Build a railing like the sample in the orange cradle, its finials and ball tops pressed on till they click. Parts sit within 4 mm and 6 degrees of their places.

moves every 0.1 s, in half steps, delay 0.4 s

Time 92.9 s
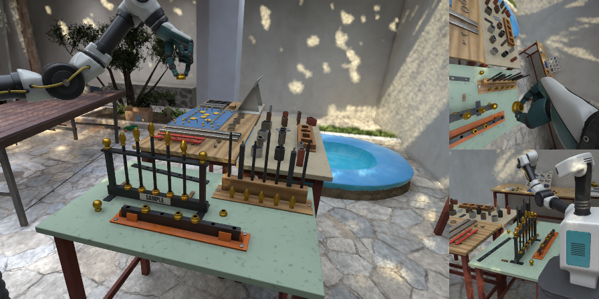C523 R469526462513597478586500551009t516528625i516560625m507544567r490542559l478540554e391532433

R458608470499516502500t500507498i501493498
R451600470499514502500t500509498i501492498m500501499r500501499l500501499
R443596471500512500500i501491498m500501498r500501498l500501498
R436594472500510500500t501510497i502490497m500500497
R429592472499508502500t501511497i502488496m500500497r500501498l500501498
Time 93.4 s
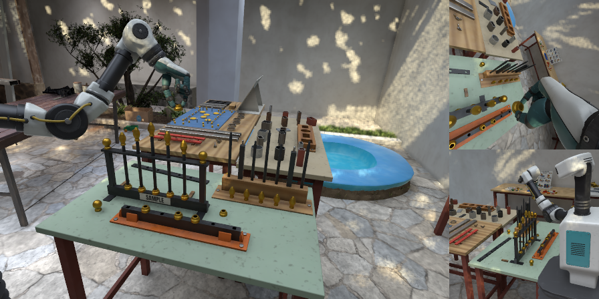C523 R466551456511596476591499541009t516528624i516560625m507544567r490542559l478540554e395559419

R427588473
R425588473
R424590475t501512497i501490497r500500499
R434590476
R449590477501498503500
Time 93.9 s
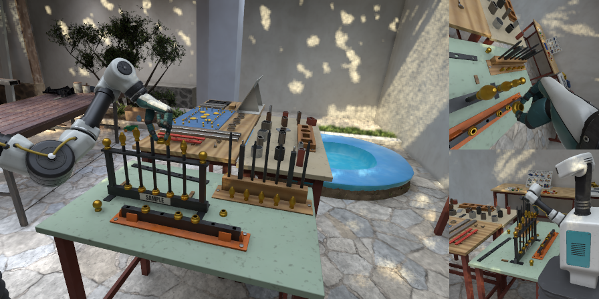C523 R451577449509596475595499532009t516528624i516559626m507544564r490543557l478542552e397576393

R472590477
R498584476
R527582478t501509498i501490497
R554578479500504500500t501508498i501491497
R569572480500506500500t501509498
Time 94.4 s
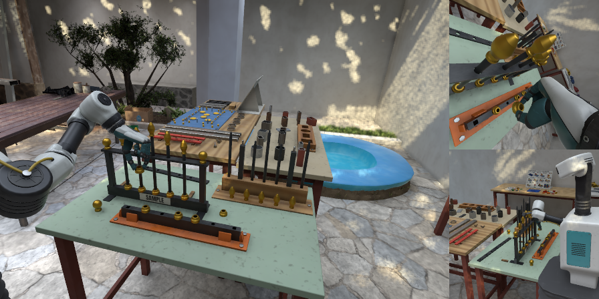C523 R435600443509596475595500532009t515529624i516560626m507545563r490543556l478542551e395578371

R572560484501506498500t501511497i502489496
R562542488501506498500
R543528492
R525516496
R511508498
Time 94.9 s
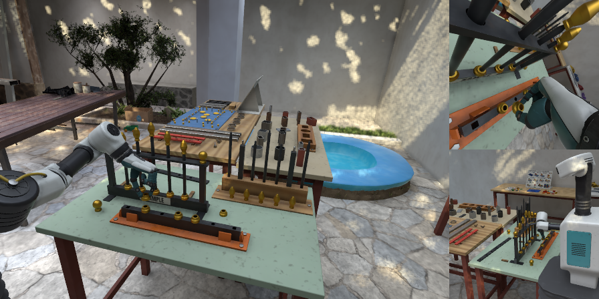C523 R443621437507596474595501530009t515528624i516559626m507545563r490543556l478542551e392580364

R503502499t502508498i501493498
Rt501505499i500496499m500500501r500500501l501499501
Rm500500502r500499502
Rm500500503l501499502
R497496501500502500500r500499502
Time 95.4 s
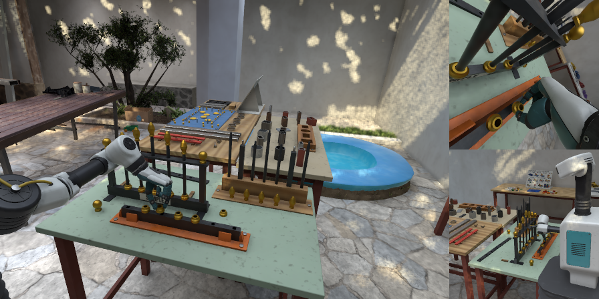C523 R453630435507596474596501528009t515528624i516559625m507545563r490543556l478542551e391584367

hold
hold
hold
hold
hold
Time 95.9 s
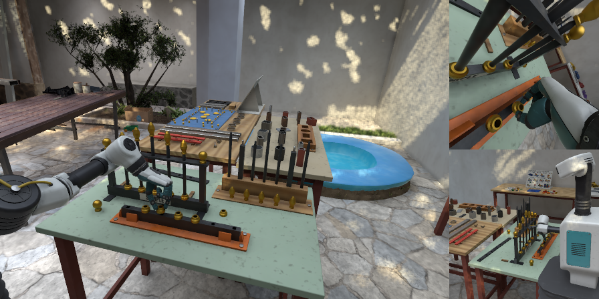C523 R453630435507596474596500528009t516528624i515560626m507545565r490542558l478541553e390584367

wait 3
R500502500
R502508501
R502510501
R500508500
R500504500
R498502499
R498500499
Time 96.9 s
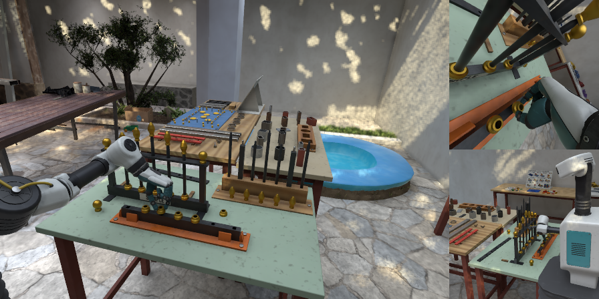C523 R453631435507596474596500527009t516528624i515560626m507545566r490542559l478541553e390586368

hold
hold
Rt500503499i500497499
R497496501t499500500i500499500
R497494501t500498500i500502500
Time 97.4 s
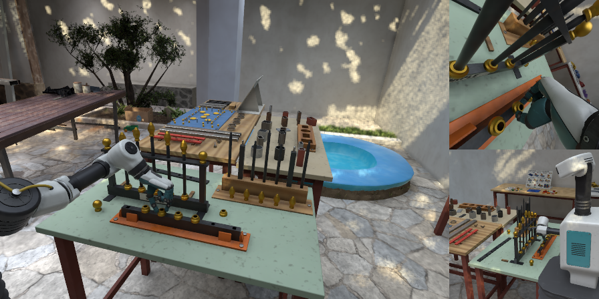C523 R454633435507596474596500527010t516528624i515560626m507545566r490542559l478541553e389587368

R498490499t500496500i499504500
R498474499t500490500i499514499m500500502r500500502l500500501
R496458501500498500500t500488500i500516499m500498504r500498503l500499504
R479452510500490500500t500494500i500512500m500499504r500498504
R460460517500482500500m499500505r500498503l500500503
R437462528502474501500m499500504r500500502l500500502
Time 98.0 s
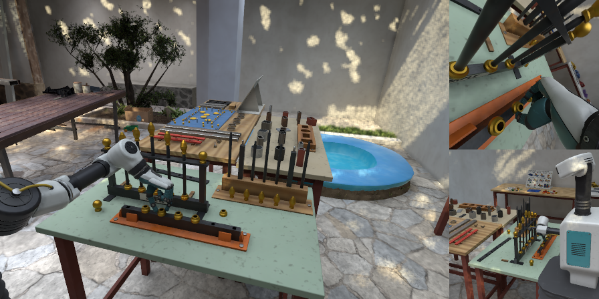C523 R454632435507596474596500527014t515525624i515563626m507545566r490542559l478541553e389587368

R423460536502466501500m500500504r500500502
R410458542502462501500m500500502
R403460544501460503500r500500502l501500501
R401460545503460503500
R397462543503462503500r500501501
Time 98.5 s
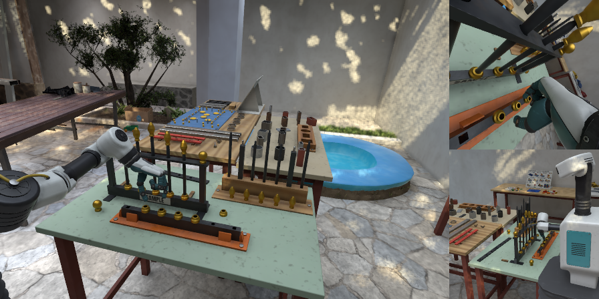C523 R445622439510597476592500540028t515517624i515577626m506543573r490539563l478540558e393580364

R395462543503464503500l500499501
R395458543502466505500
R396454541502468505500
R402450537504472506500
R414444531504478506500
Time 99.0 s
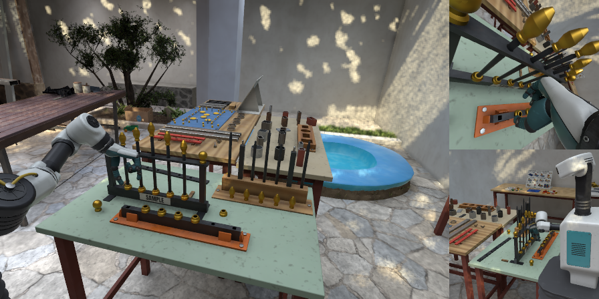C523 R421613450516597483573500568028t515517624i515577626m506544574r490540566l479540559e392581362

R434432523504484506500
R459418519504486508500
R478402520504484508500
R494390521504478508500
R501386526502472505500
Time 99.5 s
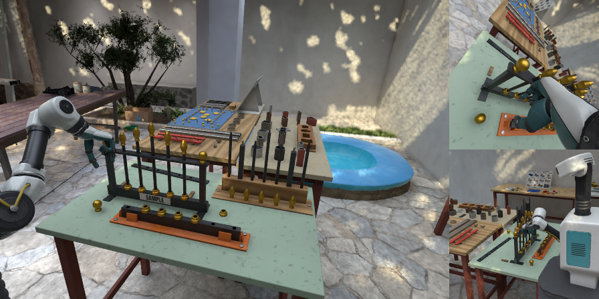C523 R398601459516598490554500584028t515517624i515577626m506544574r490540566l478539560e375601378

R501390526502468505500
R498402529502468505500
R497426526501472504500
R496448524501478503500
R495474513
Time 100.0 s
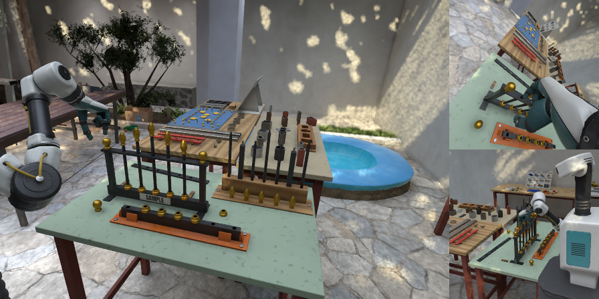C523 R395576465512599495538500593028t515517624i515577626m506544574r490540566l478539560e389587389

R496488505
hold
R497496501500500500500
hold
hold
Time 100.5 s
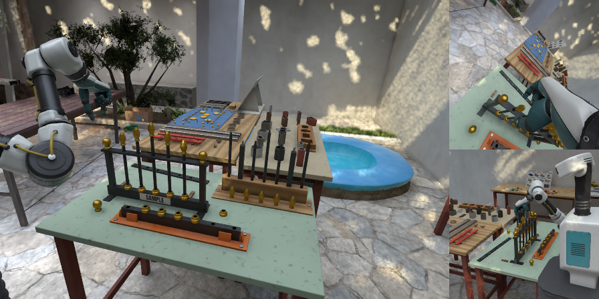C523 R395563469510599498520500598028t515517624i515577626m506544574r490540566l478539560e396576397

B499499500
B497494501
B494487502
B490480503
B486474503
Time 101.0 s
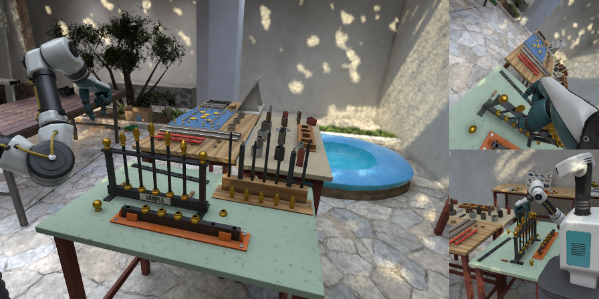C523 R395563469510599498520500598028t515517624i515577626m506544574r490540566l478539560e395576398

B483469503
B482464504
B480461505
B480460505
B479460505
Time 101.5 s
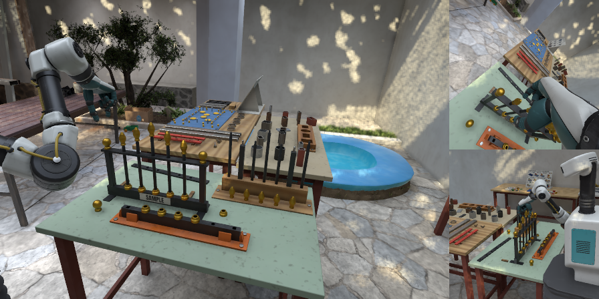C523 R402563464510599498520500598028t515517624i515577626m506544574r490540566l478539560e402575391

B480462504
B481465504
B484468504
B487473503
B490480502
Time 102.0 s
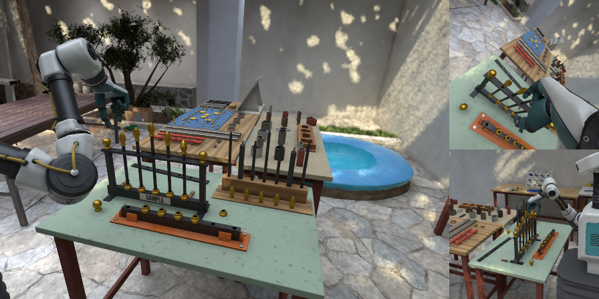C523 R417563450510599498518500598028t515517624i515577626m506544574r490540566l478539560e417576380

B493486502
B496493501
B499497500
B500495501
B500490502
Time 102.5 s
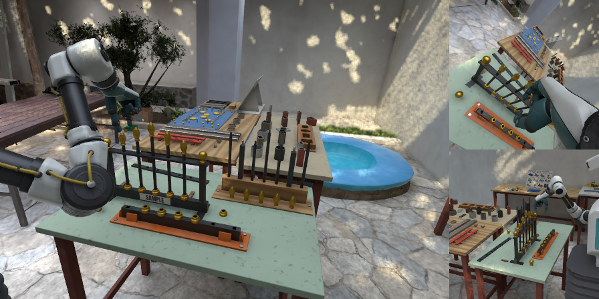C523 R428563441510599498517500599028t515517624i515577626m506544574r490540566l478539560e430577370

B499485502
B499480502
B498475504
B498470505
B498467505
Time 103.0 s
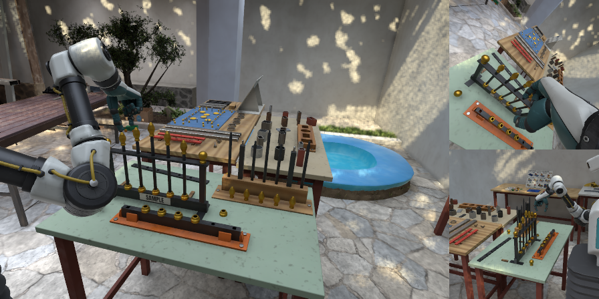C523 R430562441511599498516500599028t515517624i515577626m506544574r490540566l478539560e433576369

R496496499 B498463505
B498459506
B497456506
B497453506
B497450507
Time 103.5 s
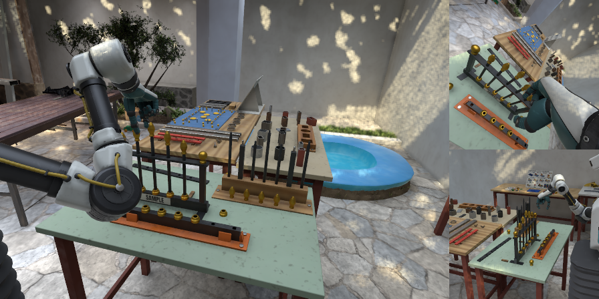C523 R443563437510599498515500599028t515517624i515577626m506544574r490540566l478539560e446576365

B497449508
B497447508
B497446507
B497445507
B497445508
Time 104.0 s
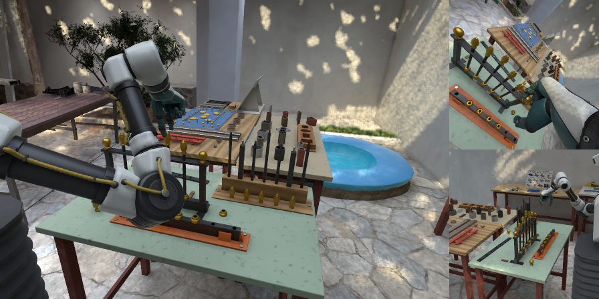C523 R464563433510599499513500599028t515517624i515577626m506544574r490540566l478539560e468576361

B497444508
B497446508
B497447508
B497447508
B497449507
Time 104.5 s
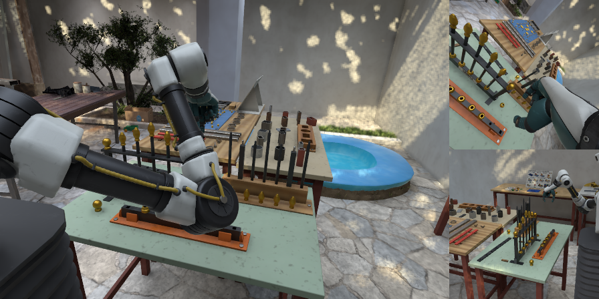C523 R488563429511599499510500600028t515517624i515577626m506544574r490540566l478539560e494576358

B497452506
B497455506
B497457506
B498462506
B498465505
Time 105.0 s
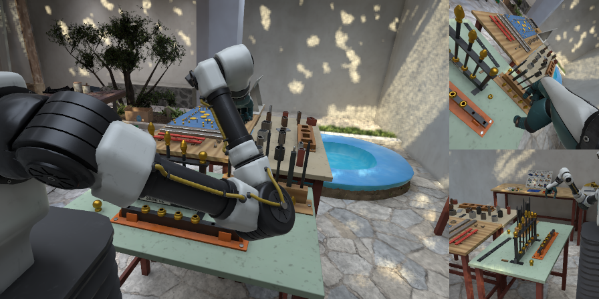C523 R512563426510599499507500600028t515517624i515577626m506544574r490540566l478539560e520576355

B498469504
B498474504
B499478504
B499483503
B499487501
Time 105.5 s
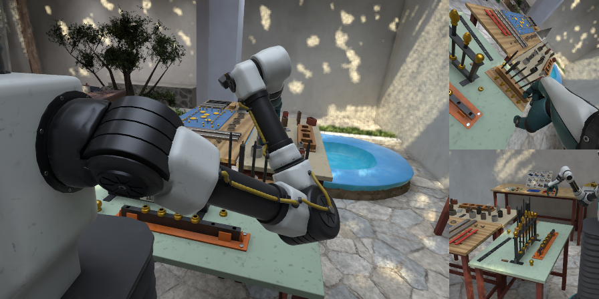C523 R530563424510599499505500600028t515517624i515577626m506544574r490540566l478539560e540576353

B500492501
hold
hold
hold
hold
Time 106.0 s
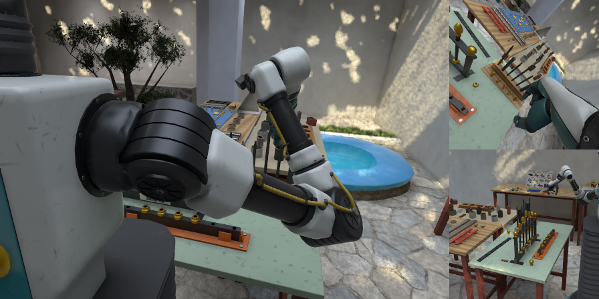C523 R539563423510599500504500600028t515517624i515577626m506544574r490540566l478539560e550576353

hold
R497500501
R492516505500498500500
R483536513500496500500
R473560522499494502500
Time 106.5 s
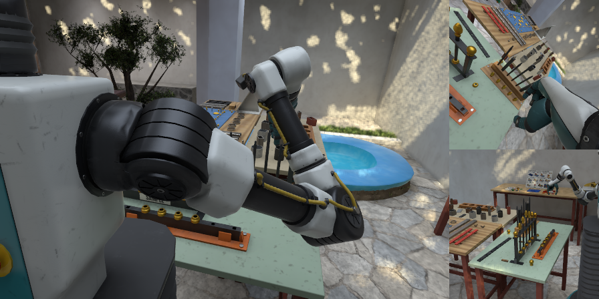C523 R539563424511599500504500600028t515517624i515577626m506544574r490540566l478539560e551576353

R464578529501492504500
R460592534501488504500
R459598536501488504500
R457598537501488504500
R454598539501490504500
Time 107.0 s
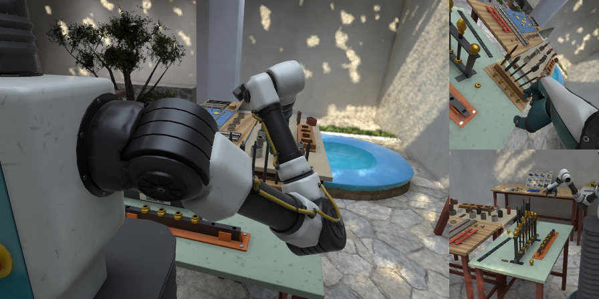C523 R536572427509600500501500600028t515517624i515577626m506544574r490540566l478539560e545583354

R451596540501492504500
R450594539501494504500
R448594538501496504500
R448594538501496503500
R445594540501496503500
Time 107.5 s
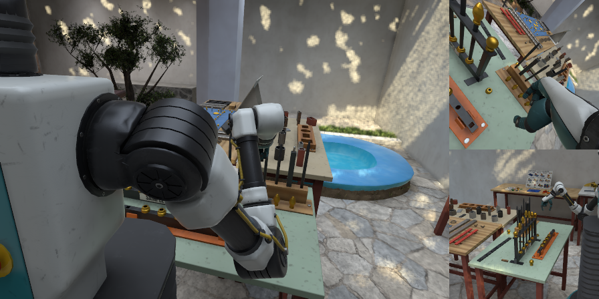C523 R525597436504600500491500600028t515517624i515577626m506544574r490540566l478539560e522602355

R448592538
R454580532500498500500
R463568527500498500500
R474548518
R483534511502500501500
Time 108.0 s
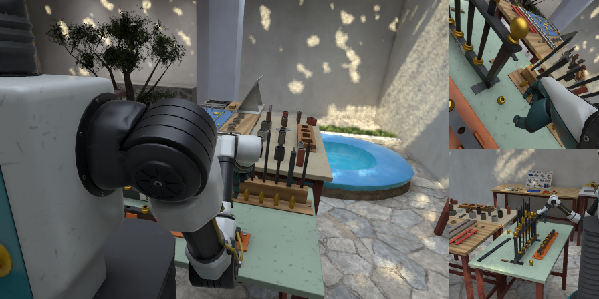C523 R512622447501600500487500599028t515517624i515577626m506544574r490540566l478539560e499610356

R492518505
R496510501
hold
hold
hold
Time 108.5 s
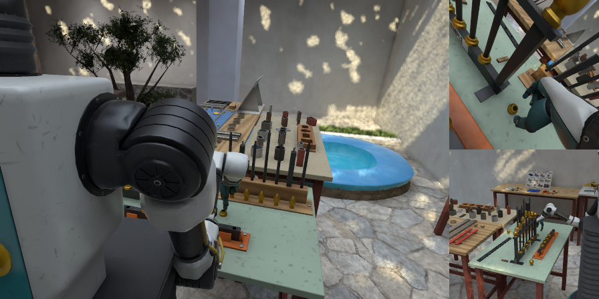C523 R505636452500600500486500599028t515517624i515577626m506544574r490540566l478539560e489611356

R496496499
hold
R498496499
hold
hold
hold
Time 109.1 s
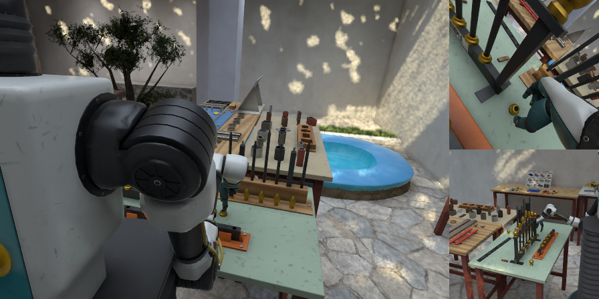C523 R505637453500600500486500599028t515517624i515577626m506544574r490540566l478539560e488611356

hold
R499496497
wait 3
R499506497t500505500i500494500
R501516498
R501526498i500494500
R501528498t500504500i500494500
R499524497t500504500i500494500
R498516499i500494500
R498506499t499504500i500493500
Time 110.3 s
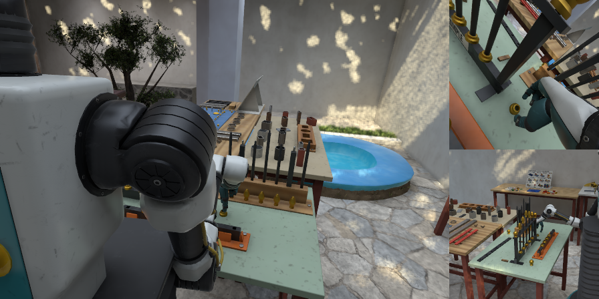C523 R505639452500600500486500599023t515520624i515573626m506544574r490540566l478539560e489611356

Rt499504500i500493500
Rt500504500i500495500
Rt500504500i500500499
Rt501501500i501496499
Rt501506499i502491498m500500499r500500499l500500499
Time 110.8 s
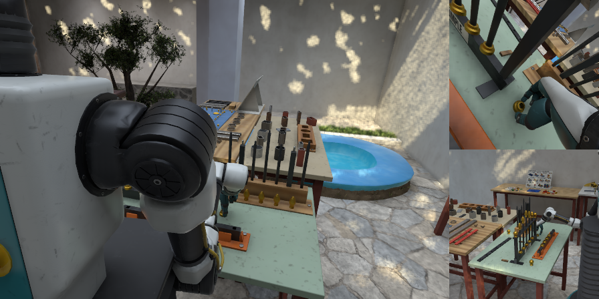C523 R506645452500600500486500599014t515525624i515565626m506544574r490540566l478539560e489611354

Rt501509497i502487496m500500497r500500497l501500497
Rt501512497i502487496
Rt501513496m500500497r500500497
R498488499m500500497r500500497l501501497
R498468499m500500497
R495450496500496500500t501512497i501488496m500500497r500500497
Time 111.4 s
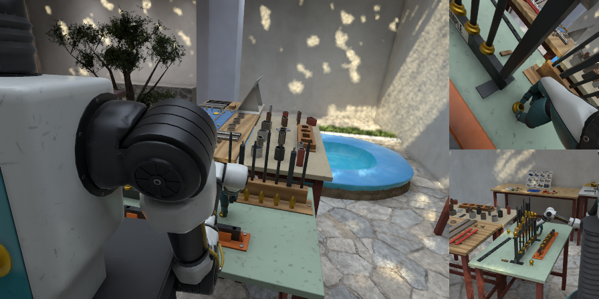C523 R506645452500600500486500599009t515528625i516559626m506544573r490540565l478539559e489611354

R494442487500492500500m500500497r500500497l500500498
R491444473500484500500
R485448458500476500500m500500497r500501497l500500498
R481452446500468500500
R480454437500464500500
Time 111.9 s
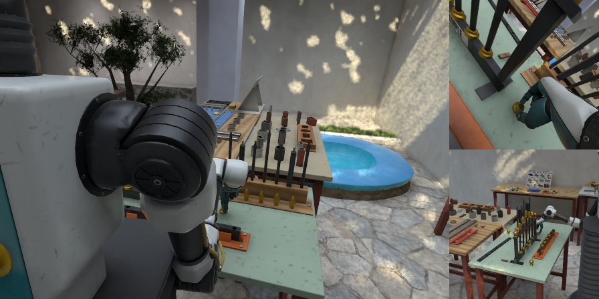C523 R506640452500600500486500599008t515529624i516559626m506544569r490540560l479540555e489611355

R480464431499462502500m500501497r499501499l500501499
R482476427497464501500
R481492429497468501500
R482506434500472500500t502512497r500502499l500501499
R483514447500478500500
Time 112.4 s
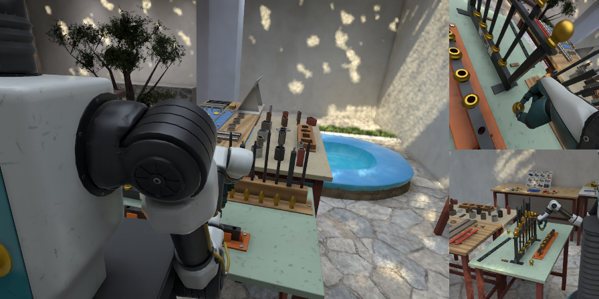C523 R502628442501600501465499594008t515529624i516559626m506544565r490541557l479540552e492612351

R486518463499484502500
R490514481499490502500
R494510494
R496504499
hold
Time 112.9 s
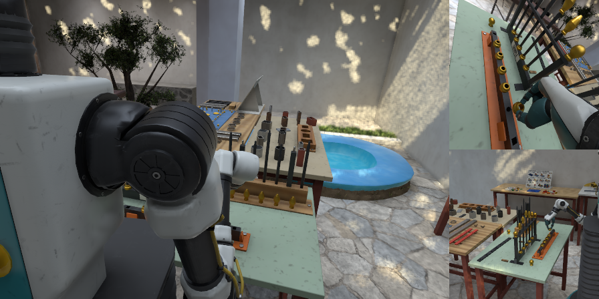C523 R498627426501600501442500581008t515529624i516559626m506545563r490543556l478542551e499615339

R498498499
hold
hold
hold
R497502501
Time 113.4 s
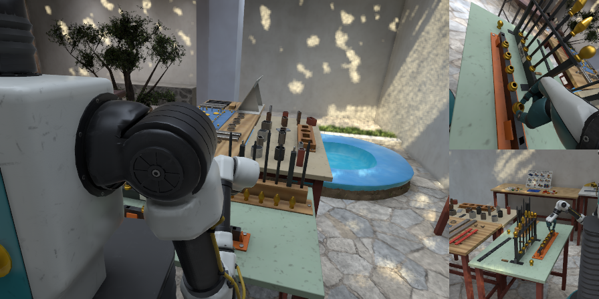C523 R497630423500600500438499579008t515529624i516559626m506545562r490543556l478542551e499615336

R494508504
R494510504
R497508501
R498506499
R498504499
hold
R498498499
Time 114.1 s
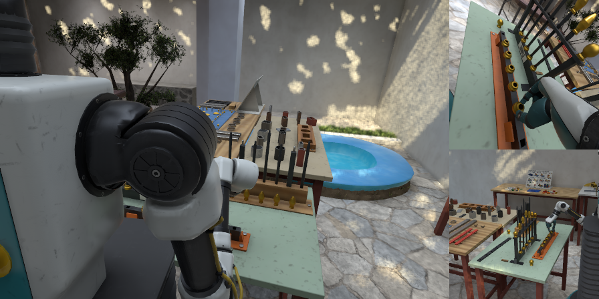C523 R497632424500600500438499579008t515529624i516559626m506545562r490543556l478542551e498615336

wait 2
Rt500506499i501494499
R498496499t500499500i500499500
R498494499t500498500i500502500
R498492499t500496500i499504500
R498484499t500491499i499514499m500500502r500499502l500499501
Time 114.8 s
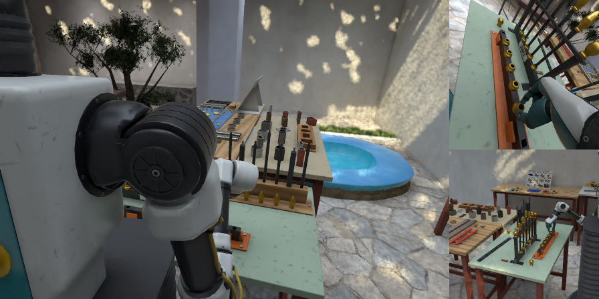C523 R497633424500600500438499579008t515529624i516559626m506545562r490543556l478542551e498615336

R498478499t500489500i499515499m500497504r500497503l501497503
R498474499t500495500i500511499m500500506r500499505l500499504
R498474499i500504500m500500506r500499504l500499503
Rm500500506r500501505l500500506
R498492499m500500505r500499505
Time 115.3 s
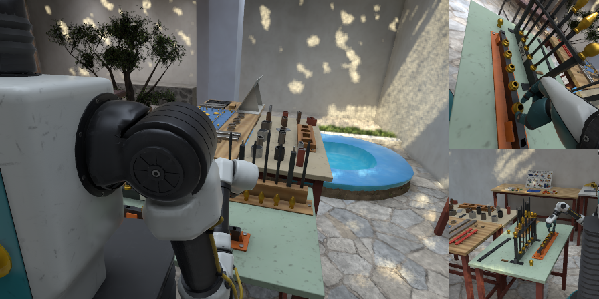C523 R497632424500600500438499579016t515524624i515564626m506545563r490543556l478542551e498615336

Ri500499500m500499504r500499505
hold
hold
Ri500501500m500500501
Rt500493501i501509502m499499510r500499505l501499501
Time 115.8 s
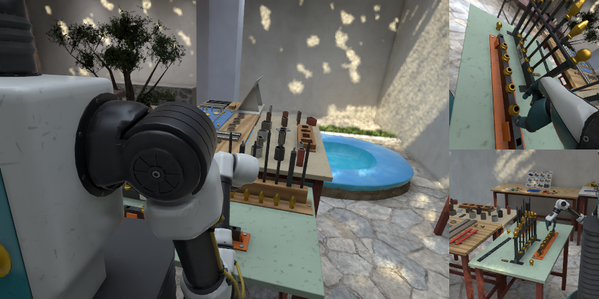C523 R497627424500600500438499579026t515519624i515575625m506544572r490541563l478539558e499615338

Rt500482502i502517502m498512533r499501525l502496513
Rt500473500i504525500m497542548r497527550l499509538
Rt500476497i503519498m498556540r497556550l493541547
Rt500485497i504514497m499546519r499558531l491563531
Rm501525502r500539507l492553508
Rm501514499r500518498l498528495
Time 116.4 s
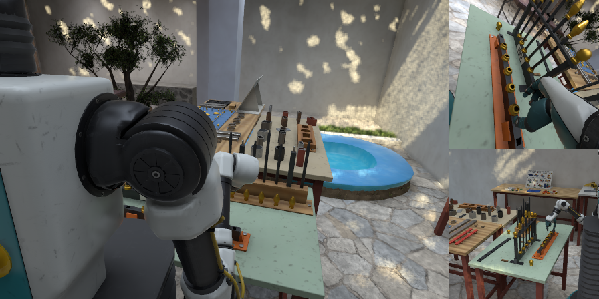C523 R497627424500600500438499579036t515512626i516583627m506542586r490538574l479538562e499615338

Rr500511498l501512495
Rm500505500
R504490506500504500500t500511501i500488501m500487500r500489500l502492504
R515478518501510498500t500515501m500487500r500488500l501490505
R530464534501518498500t500515501i500487500m500488500r500489500l500490505
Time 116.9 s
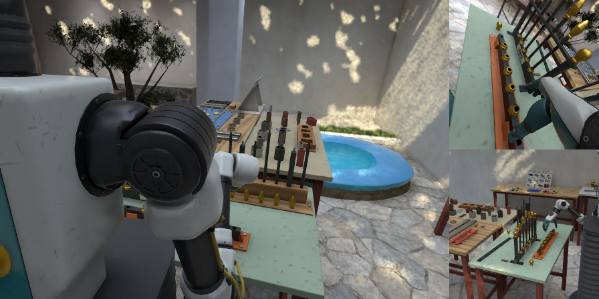C523 R497627424500600500438499579096t515488623i521605624m504601625r488600623l470598605e499615338

R542450547501524498500t500512500i500490500m500488500r500490499l500489502
R554438556501528496500t500513500i500488500m500488500r500489500l500488501
R561432560502532494500t500513500i500488500m500488500r500489500l500489500
R565428562502532494500t500512500i501489500m500488500r500488500l500496500
R567426561501530496500t500502500i500499500m500499500r500493500l500498500
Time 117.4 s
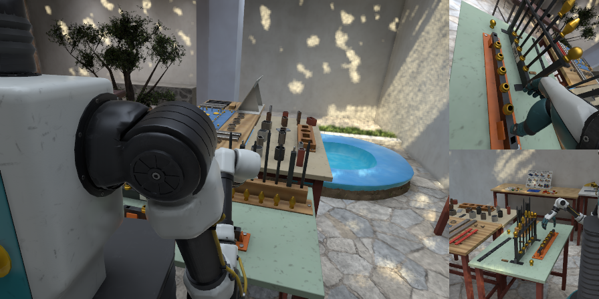C523 R500624427500600501443500582077t515501624i521593625m504594625r488594622l473593608e501614341

R571426558502528494500t500506500i500498500m500498500r500493500l500497500
R571428556502528494500t500498500i500499500
R572428554502526494500t500503500i500495500m500497500
R573432552502524494500m500496500
R576434553503524492500t500504500i500499500m500499500
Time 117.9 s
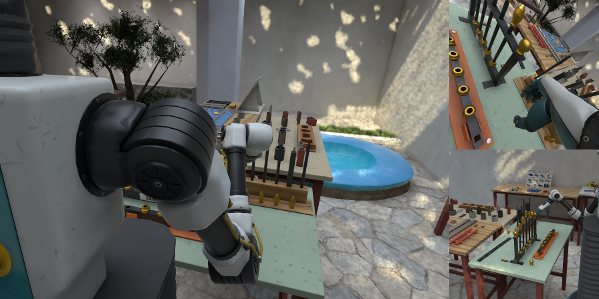C523 R516608443503600501467500594045t515518624i521577625m504577625r488578622l473580609e510606358

R578440554501524492500t500501500i500499500m500498500
R585446554501524492500
R588456556501524492500
R589470560502524490500
R589484564502526490500
